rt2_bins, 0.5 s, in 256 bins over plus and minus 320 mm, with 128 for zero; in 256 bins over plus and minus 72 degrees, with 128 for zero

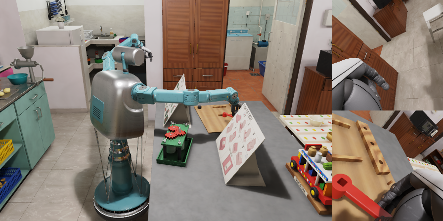R 630 -541 76, 0 0 -100, 100 9 0, 12, tips 15 31 124, 24 57 126, 8 59 126. L 492 335 314, 0 -1 -100, -100 0 0, 42, tips 15 -8 124, 15 -86 126, 6 -44 74. Base. Camera -732 -1565 854, 55 73 -41, 80 -60 -1

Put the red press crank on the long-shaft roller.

0 119 143 150 129 127 148 255 128 128 128 128 128 128 128 129 128 128 128 128 128 128 128 145 128 128 128 128 128 128 128 128 128 128 128 128
